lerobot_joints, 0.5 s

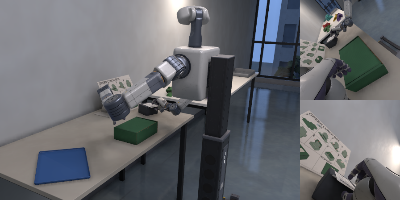R joints 16 59 -68 90 -63 -70 136, 526 -436 860, 76 -30 -58, 54 -21 82, 18, tips 14 23 124, 15 70 125, 6 43 75, -10 40 66, -21 39 60. L joints 38 55 -54 109 -89 62 129, 434 164 932, 1 -5 -100, -2 100 -5, 75, tips 15 -2 124, 21 -92 125, 4 -92 126, -12 -92 122, -28 -94 107. Torso joints 789. Base. Camera -541 1512 1509, 48 -84 -26, -86 -50 3
{"right_j1.pos": 16.1, "right_j2.pos": 59.1, "right_j3.pos": -68.4, "right_j4.pos": 90.4, "right_j5.pos": -62.8, "right_j6.pos": -70.3, "right_j7.pos": 135.6, "right_grip.pos": 19, "right_thumb_x.pos": 14.4, "right_thumb_y.pos": 23.5, "right_thumb_z.pos": 124.0, "right_index_x.pos": 15.1, "right_index_y.pos": 69.6, "right_index_z.pos": 125.0, "right_middle_x.pos": 6.2, "right_middle_y.pos": 43.4, "right_middle_z.pos": 74.5, "right_ring_x.pos": -9.9, "right_ring_y.pos": 40.1, "right_ring_z.pos": 65.8, "right_little_x.pos": -21.4, "right_little_y.pos": 39.4, "right_little_z.pos": 59.7, "left_j1.pos": 37.7, "left_j2.pos": 54.7, "left_j3.pos": -53.7, "left_j4.pos": 109.5, "left_j5.pos": -89.3, "left_j6.pos": 62.2, "left_j7.pos": 129.2, "left_grip.pos": 78, "left_thumb_x.pos": 14.7, "left_thumb_y.pos": -1.6, "left_thumb_z.pos": 124.2, "left_index_x.pos": 21.4, "left_index_y.pos": -91.9, "left_index_z.pos": 125.2, "left_middle_x.pos": 4.3, "left_middle_y.pos": -91.9, "left_middle_z.pos": 125.5, "left_ring_x.pos": -12.3, "left_ring_y.pos": -92.1, "left_ring_z.pos": 121.6, "left_little_x.pos": -27.7, "left_little_y.pos": -93.6, "left_little_z.pos": 107.5, "t1.pos": 788.8, "forward.pos": 0.0, "left.pos": 0.0, "turn_left.pos": 0.0}

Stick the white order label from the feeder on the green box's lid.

{"right_j1.pos": 16.3, "right_j2.pos": 58.9, "right_j3.pos": -68.3, "right_j4.pos": 90.1, "right_j5.pos": -62.7, "right_j6.pos": -70.0, "right_j7.pos": 135.5, "right_grip.pos": 12, "right_thumb_x.pos": 15.4, "right_thumb_y.pos": 28.5, "right_thumb_z.pos": 124.0, "right_index_x.pos": 15.1, "right_index_y.pos": 65.6, "right_index_z.pos": 125.0, "right_middle_x.pos": 6.1, "right_middle_y.pos": 43.5, "right_middle_z.pos": 73.8, "right_ring_x.pos": -10.0, "right_ring_y.pos": 40.1, "right_ring_z.pos": 65.9, "right_little_x.pos": -21.1, "right_little_y.pos": 39.4, "right_little_z.pos": 59.8, "left_j1.pos": 37.7, "left_j2.pos": 54.7, "left_j3.pos": -53.7, "left_j4.pos": 109.5, "left_j5.pos": -89.3, "left_j6.pos": 62.2, "left_j7.pos": 129.2, "left_grip.pos": 79, "left_thumb_x.pos": 14.7, "left_thumb_y.pos": -1.4, "left_thumb_z.pos": 124.2, "left_index_x.pos": 21.3, "left_index_y.pos": -92.1, "left_index_z.pos": 125.2, "left_middle_x.pos": 4.3, "left_middle_y.pos": -92.1, "left_middle_z.pos": 125.5, "left_ring_x.pos": -12.3, "left_ring_y.pos": -92.3, "left_ring_z.pos": 121.6, "left_little_x.pos": -27.7, "left_little_y.pos": -93.6, "left_little_z.pos": 107.5, "t1.pos": 788.8, "forward.pos": 0.0, "left.pos": 0.0, "turn_left.pos": 0.0}
